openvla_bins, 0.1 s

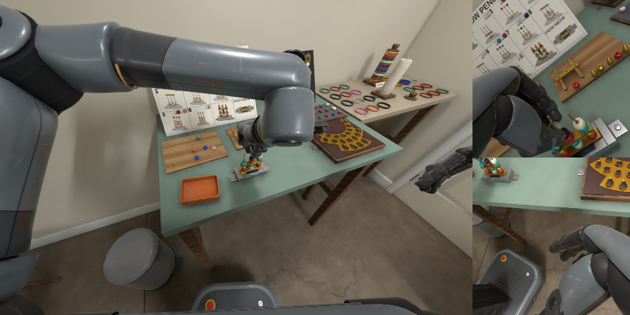R 426 67 286, -44 90 4, -28 -18 94, 96, tips 17 -13 122, 29 106 123, 6 107 125, -18 107 121. L 50 -18 454, -4 61 79, 35 75 -57, 7, tips 17 -35 123, 25 -59 124, 6 -58 124, -14 -43 57. Base. Head -2 46. Camera 1267, 0 -69 -72

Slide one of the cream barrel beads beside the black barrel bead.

128 128 128 128 128 128 255 128 128 128 128 128 128 128 128 128 128 128 128 128 130 131 128 128 128 0 127 129 128 128 127 128 128 127 128 128 128 128 128 128 128 128 128
